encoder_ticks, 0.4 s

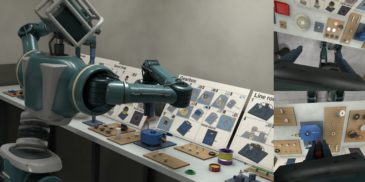R joints 85 26 -77 100 -93 101 61, 442 -71 933, 1 1 -100, -21 98 0, 20. L joints 144 62 -106 113 -54 109 -126, 330 276 1131, 0 0 -100, 0 -100 0, 110. Torso joints 328. Base. Camera -811 -1435 1416, 64 74 -20, 76 -64 5
3019,2346,1167,3188,993,3192,2745,20,3682,2749,837,3335,1431,3285,612,110,328,0,0,2048

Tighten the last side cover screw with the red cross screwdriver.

3009,2350,1162,3191,987,3186,2793,0,3681,2747,836,3333,1430,3284,612,110,328,0,0,2048
